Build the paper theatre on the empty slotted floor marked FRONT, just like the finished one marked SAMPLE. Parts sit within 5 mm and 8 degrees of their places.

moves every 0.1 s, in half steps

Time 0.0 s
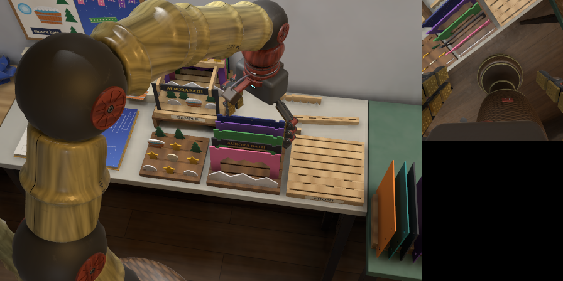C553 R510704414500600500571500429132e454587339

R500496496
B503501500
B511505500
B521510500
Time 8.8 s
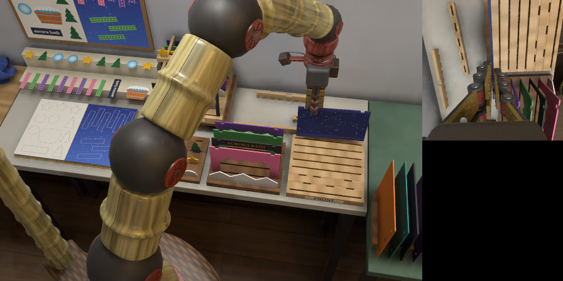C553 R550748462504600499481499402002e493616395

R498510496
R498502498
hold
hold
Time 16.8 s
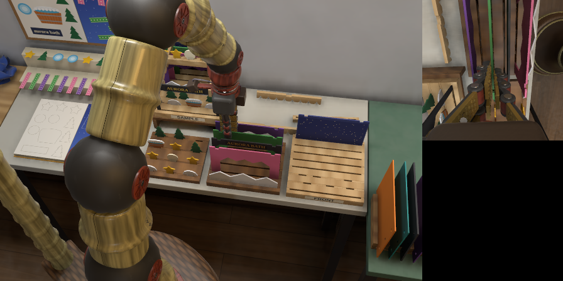C553 R493755452501600501480501402002e467605389

R500450496
R502434496
R510410497
R518394498
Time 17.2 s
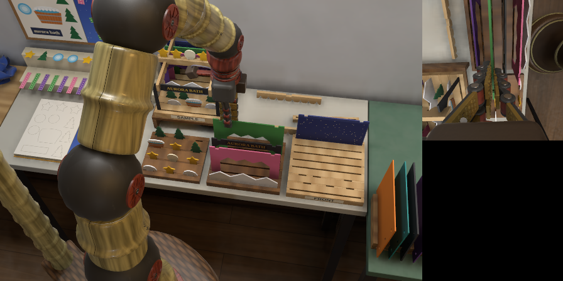C553 R494741452501600502480502402002e465600382

R536388502
R554396502
R578414505498500500500
R596436505498500498500
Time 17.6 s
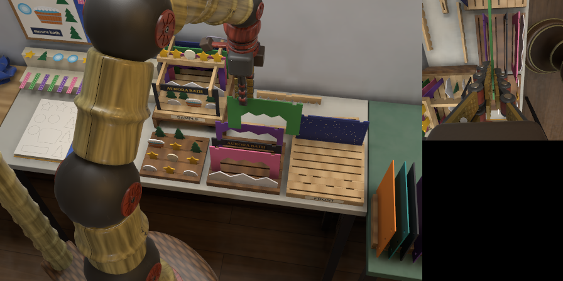C553 R506722453501600502480502402002e465595373

R610462505
R616482505498500496500
R616500503
R614514505499500494500
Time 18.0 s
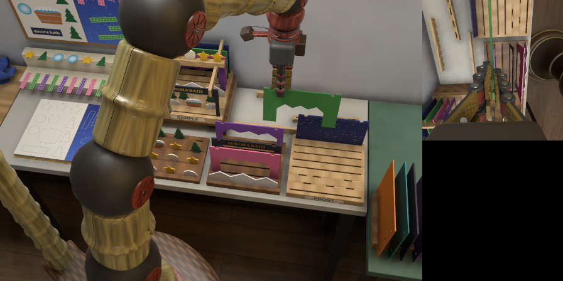C553 R529720454501600501480501402002e474598377

R606540504
R594562503
R570588500
R550598500502500496500
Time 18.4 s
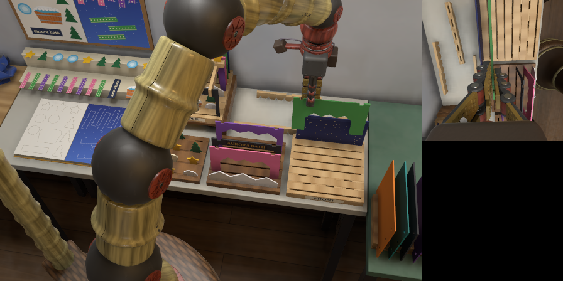C553 R545731455503600500480500402002e486606385

R526594499
R512576497
R502552496
R500532496
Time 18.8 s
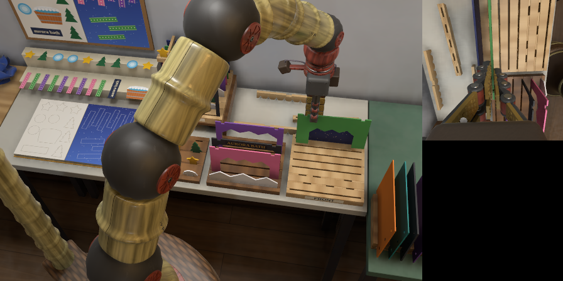C553 R549747455504600500480501402002e492613390

hold
R498504496
hold
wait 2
R502502502
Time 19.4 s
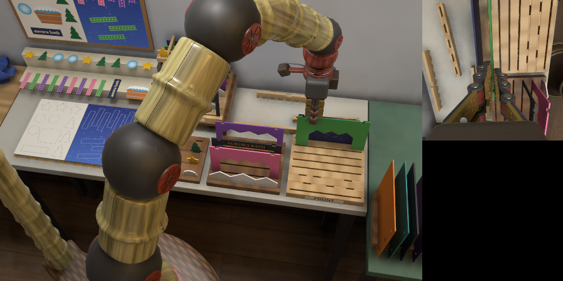C553 R548749455504600501480502402002e492614391

R501506506
R502508504
R500506500
R500506498
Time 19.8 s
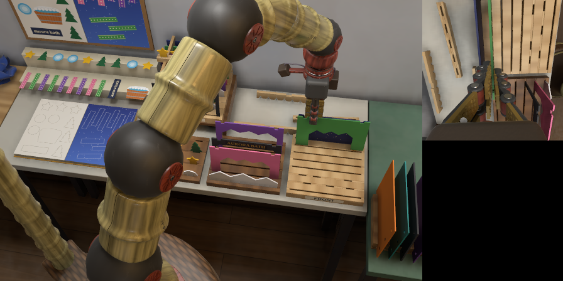C553 R549751456504600501480501402002e493616392

R500508496
R498504498
R496502498
R496496500
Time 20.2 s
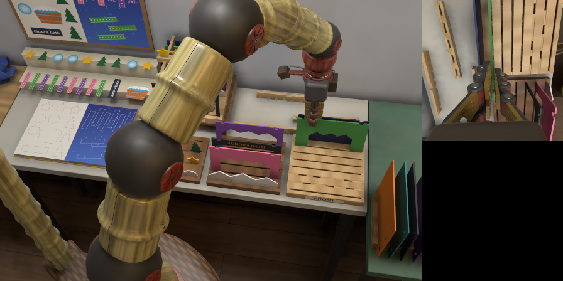C553 R549753456504600501480502402002e493616393

R498498498500500502500
R502498498
R504502496502500504500
R504502496502500504500
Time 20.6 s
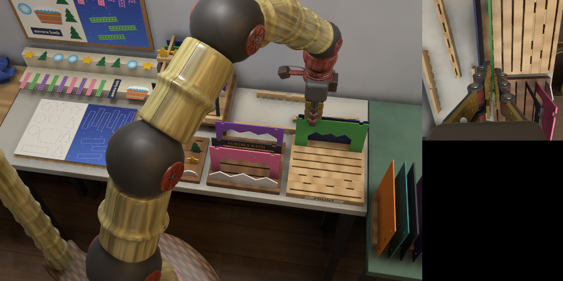C553 R549753457503600500480501402002e494617393

R504504496502500504500
R504506496
R502510496
hold
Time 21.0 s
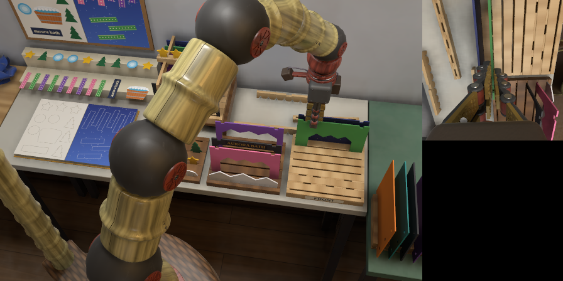C553 R550755456501600501480501402002e496619394

hold
hold
R500498498500500500510
R500498498500500500507
hold
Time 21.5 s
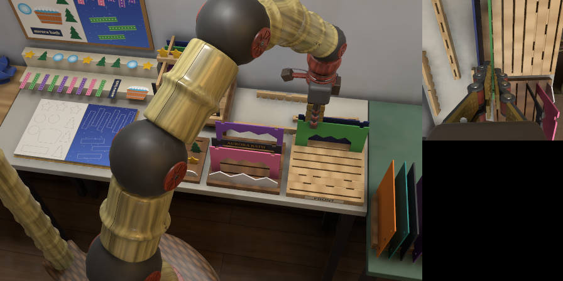C553 R549755456501600501480501402003e496619394

hold
hold
hold
R498484496
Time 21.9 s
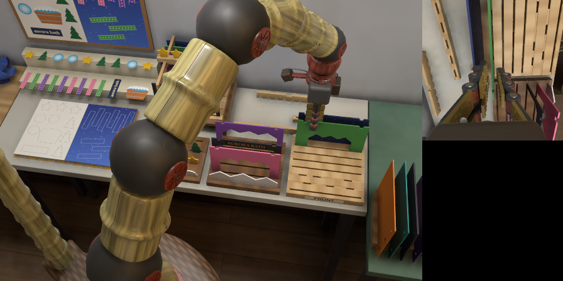C553 R550756457501600501480501402013e496619394

R500464496
R493436495
R477412489
R452406482
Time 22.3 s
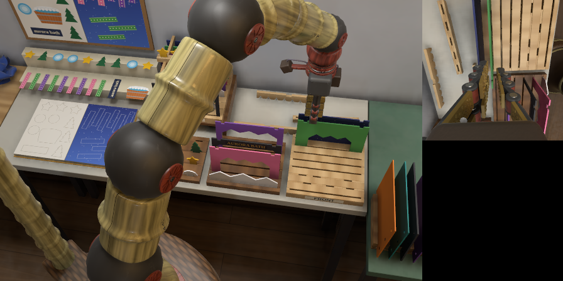C553 R548745456501600501480501402013e492613390

R427418473
R405442467
R395462464
R389476463
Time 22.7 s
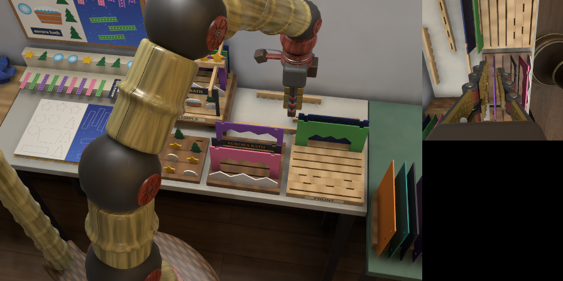C553 R531733451502600502480502402013e479602380

R387488463
R388496461
R388506461
R392522461
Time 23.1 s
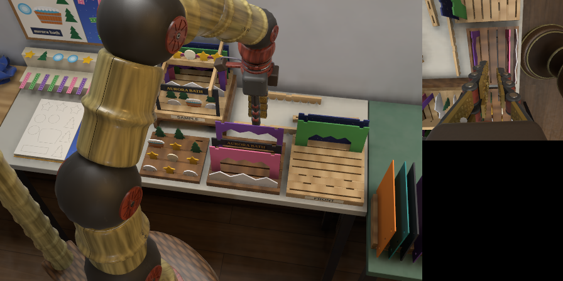C553 R508732444502600501480502402013e467596372

R399542464
R419558471
R446562480
R473556489
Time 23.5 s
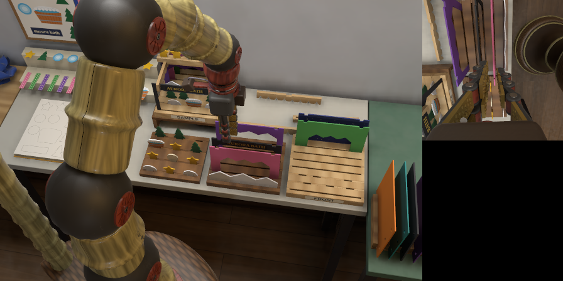C553 R492742439502600501480501402013e462596372

R489540493
R496520496
hold
hold
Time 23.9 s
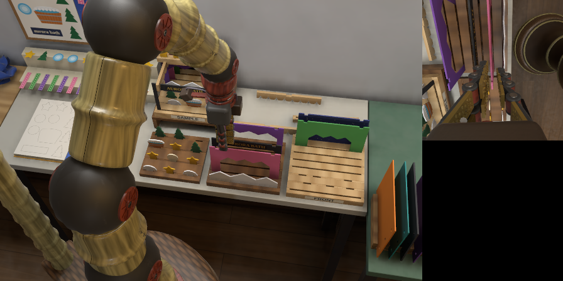C553 R490748438501600501480501402013e463598375

hold
R500498498
hold
hold
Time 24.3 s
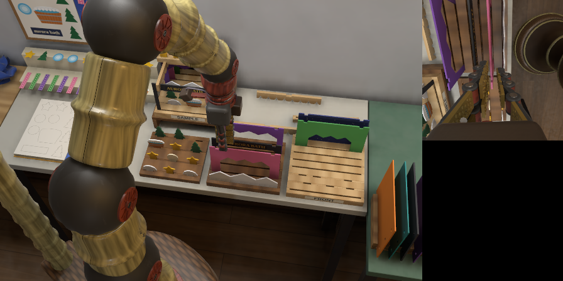C553 R490748438501600501480501402013e463598375

R500506498
R500516498
R500528498
R500530498
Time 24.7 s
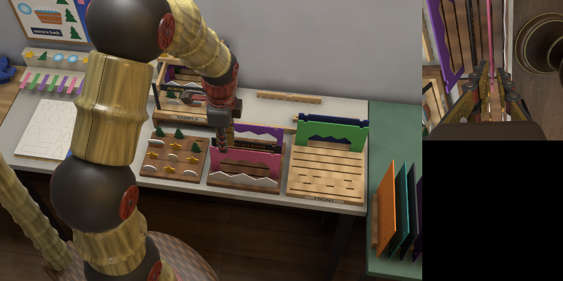C553 R490751438501600501480501402013e464600378

R500526496
R500516496502500500487
R500508496
hold
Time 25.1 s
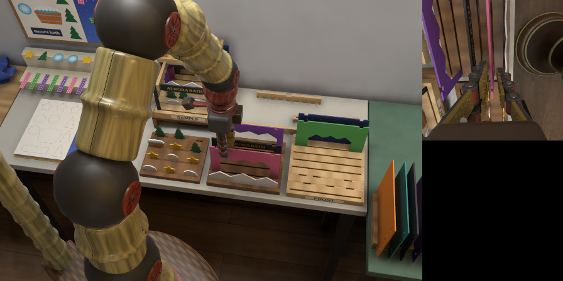C553 R490756438500600501480501402013e465602380

Re506500519
hold
R500498498
hold
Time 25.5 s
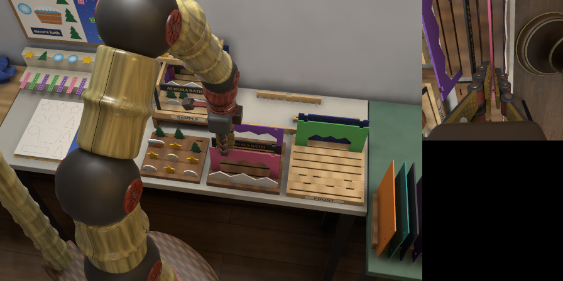C553 R490756438501600501480501402003e465602381

hold
R500498498500500500500
hold
hold
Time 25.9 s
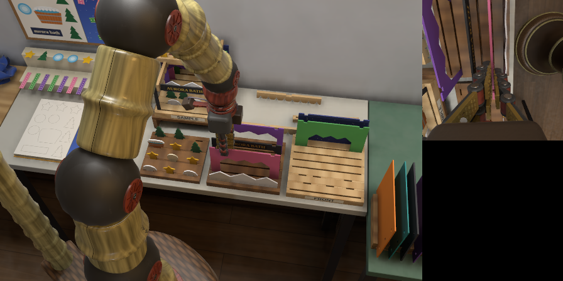C553 R490756438501600501480501402002e465602381

R498486496
R498472496
R500452498
R502438498
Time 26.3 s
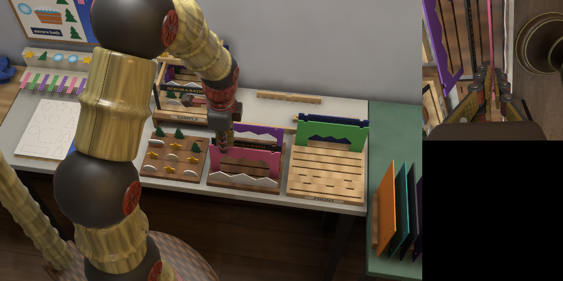C553 R490752438501600501480501402002e464600378

R508414499
R514398498
R528386503
R543392507
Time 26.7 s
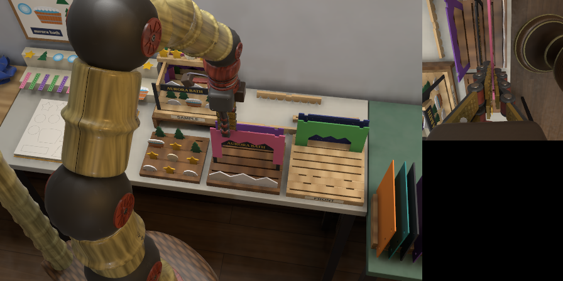C553 R493733439501600502480502402002e460593367

R563404511498500500500
R581418515
R596440519498500498500
R606458520498500496500
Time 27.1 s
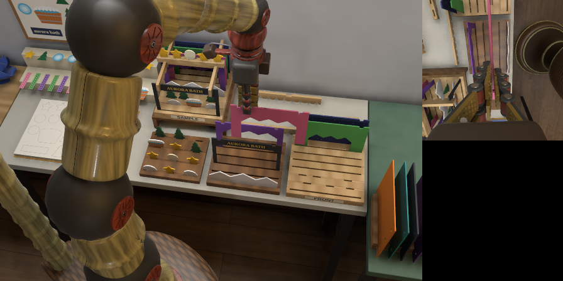C553 R508717442500600501480501402002e463591364

R613478519
R615490519
R611512519500500496500
R603534518501500494500
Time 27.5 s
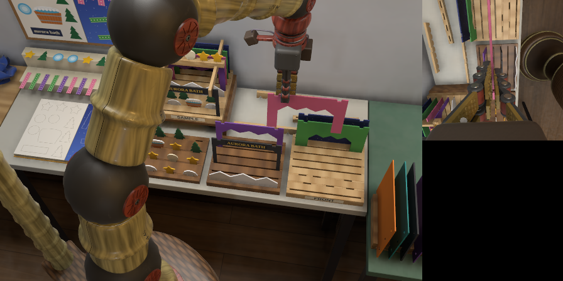C553 R530715446501600501480501402002e473595372

R587564514
R569584512
R550602506
R532604504
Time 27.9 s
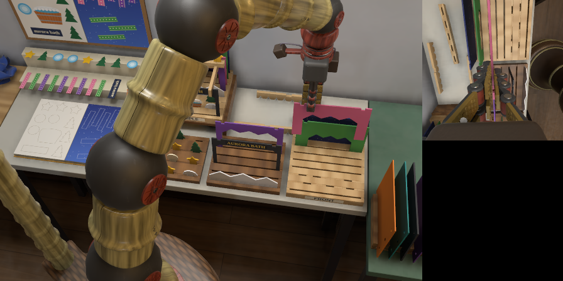C553 R544728449503600500480501402002e485604382

R516594500
R506576497
R502550496
R500530496
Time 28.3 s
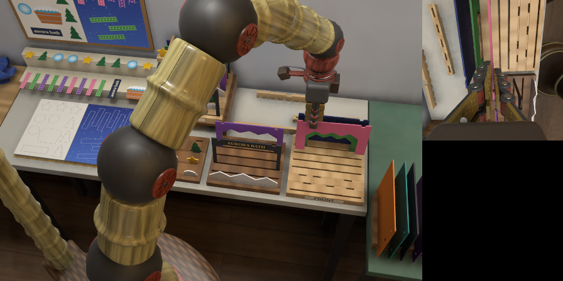C553 R547746449503600500480501402002e491611387

R500512498
hold
hold
hold
R500502502
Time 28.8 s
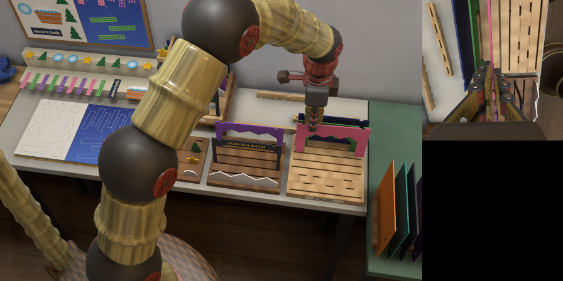C553 R547749449504600501480501402002e491612388

R502508504
R502510504
R502508500
R500506498
